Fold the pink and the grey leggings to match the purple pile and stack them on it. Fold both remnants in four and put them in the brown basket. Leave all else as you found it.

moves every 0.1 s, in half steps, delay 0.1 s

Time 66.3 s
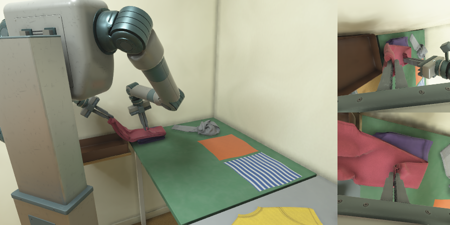C519 R460639574521597510588477541004e502569504 L410616569570564532558423527007e329597473

hold
hold
hold
hold
R498496496498500503504
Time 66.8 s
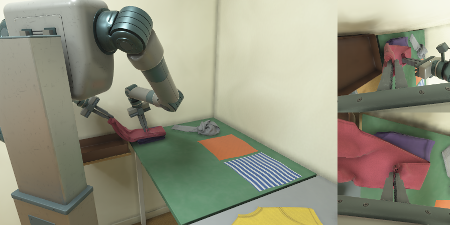C519 R460640574522597510588476541004e501569504 L410616569570564532558423527007e329597473

R495496497496500509516
R492494494494500515500
R489496492491500520510
R485496490489500522500
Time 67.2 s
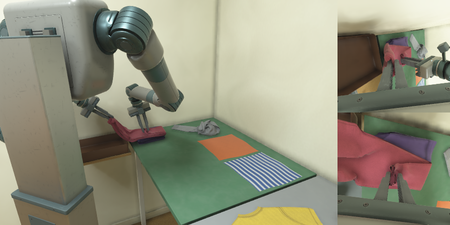C519 R459640574517598508589481541031e502569503 L410616569570564532558423527007e329597473

R484496489488500524500
R479496488491500520500
R479496488493500517500
R478498487495500514500
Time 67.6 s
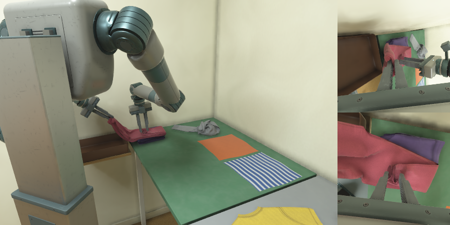C519 R456639572506600502591494542030e503569503 L410616569570564532558423527007e329597473

R476498486498500510500
R474498484
R474500484
R478500487
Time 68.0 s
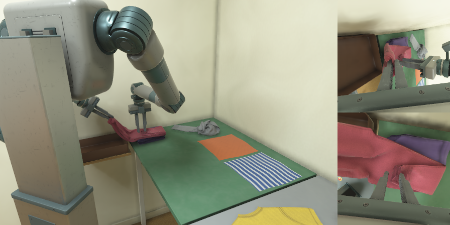C519 R452639571500600500591500542030e502571502 L410616569570564532558423527007e329597473

R481500489
R489496492
R495492494
R501486496
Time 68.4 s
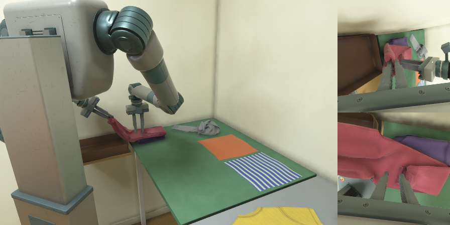C519 R449639569500600500591500542030e501571501 L410616569570564532558423527007e329597473

R502482497
R502476497
R503472495
R503468495
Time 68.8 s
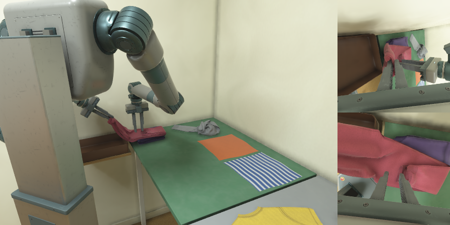C519 R449637569500600500591500542030e502571502 L410616569570564532558423527007e329597473

R503468495
R503472495
R505478496
R504484498
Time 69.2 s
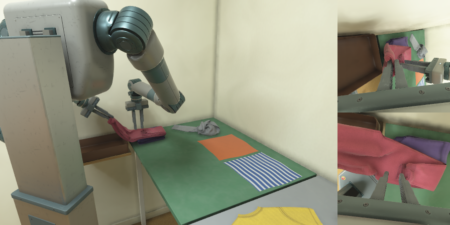C519 R450633569500600500591500542030e503570502 L410616569570564532558423527007e329597473

hold
hold
hold
hold
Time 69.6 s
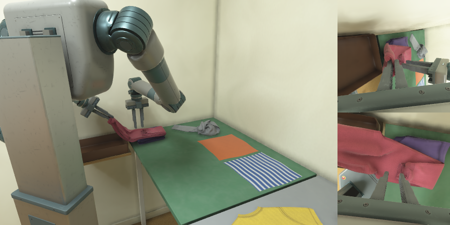C519 R450631569500600500591500542030e503570502 L410616569570564532558423527007e329597473

R511494488500502500500 L501494498
R523488477503504500505 L504490501
R541482463506506499500e550506471 L508482503499500502500
R553478452510510497503 L512478504499498504500
R565476443510512497500 L515474506
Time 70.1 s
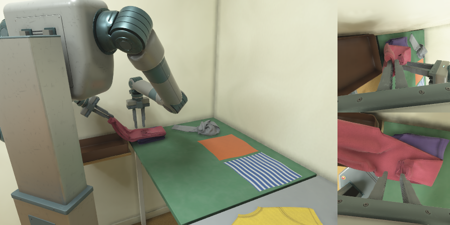C519 R453629566501600502592499540039e509571498 L411615570570565532559424527007e329597475

R568478438510512497503 L518474505499498504500
R568480438510512497500 L519474508498500503500
R566484437510514497503 L521474508497500505500
R568486435510516497500 L523474509
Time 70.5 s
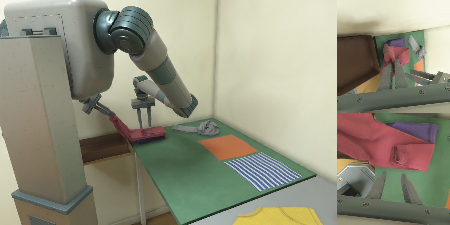C519 R464626557502600508594495534045e521573489 L413611571568566532560425528007e332597480

R568486435511516498500 L526472511498500506500
R569486433511516498500 L528472512
R569488433511516498505 L531472515498500506500
R569492433512518496500 L533474516
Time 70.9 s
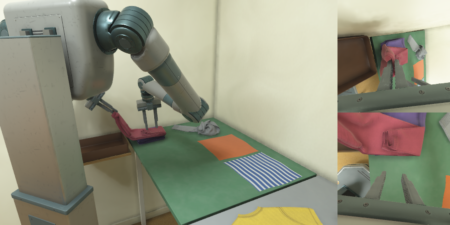C519 R474624547505599514596492525050e531575477 L417608573566569531562427529007e336598486

R567494432511518498503 L535474517497500505500
R566496434511518498500 L539476518497500508500
R566496434511516498500 L542478520496500509500
R569498433510516500500 L548480522494500513500
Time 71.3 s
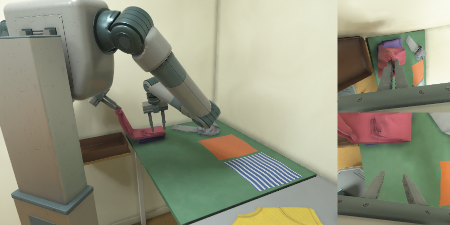C519 R485624537507598519598490515053e540575463 L423604576564571530565430530007e342597494

R569498433512516501505e560480408 L552482524492500514500
R569498433512516501500 L558482526494500515500
R566498434512516501500 L561484528494500515500
R566498434512518501500 L563488529494500515500
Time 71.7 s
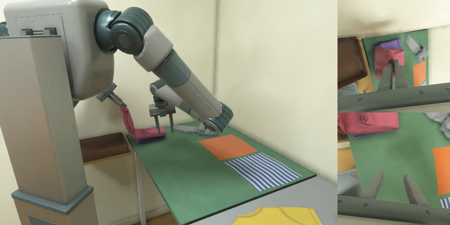C519 R496623527509597525599489506058e549572448 L431601580558577527570436532007e352595506

R563498434512518501500 L564492530492500514500
R560498432512520501500 L570500532493500517500
R557498433510520502503 L574508534492500519500
R554498433510520502500 L580516536491500520500
